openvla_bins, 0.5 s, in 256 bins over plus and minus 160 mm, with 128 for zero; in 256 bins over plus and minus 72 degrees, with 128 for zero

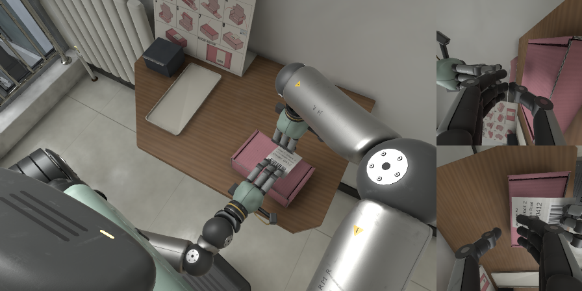R 208 -24 849, 12 39 91, -62 75 -23, 27, tips 0 -23 145, 23 21 146, 0 21 147, -23 21 147. L 152 71 837, 66 -62 42, -2 55 84, 0, tips 0 6 143, 23 -13 147, 0 -7 143, -23 -13 146. Base. Camera 913, -6 -47 -88

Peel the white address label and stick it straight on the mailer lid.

134 138 138 128 129 131 53 128 128 128 128 128 128 128 128 128 128 128 128 130 130 131 128 128 128 0 128 128 128 128 128 128 128 128 128 128 128 128 128 128 128
